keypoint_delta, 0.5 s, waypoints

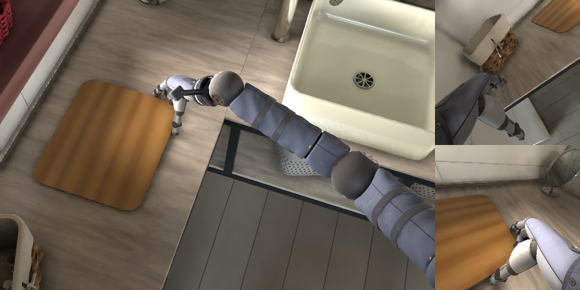R -61 979 628, -38 91 -19, -45 0 89, 72, tips 15 -13 123, 16 106 124, 6 44 74, -10 40 66, -22 39 60. L -44 883 71, 0 100 0, 94 0 -33, 96, tips 15 12 123, 21 -106 124, 4 -106 125, -13 -107 122, -28 -104 102. Camera 1821, 6 87 48, 100 -6 0

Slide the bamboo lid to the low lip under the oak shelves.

R442500456496500503502500496t500501500i499500500m500500501r500499500l501500500 L500500500
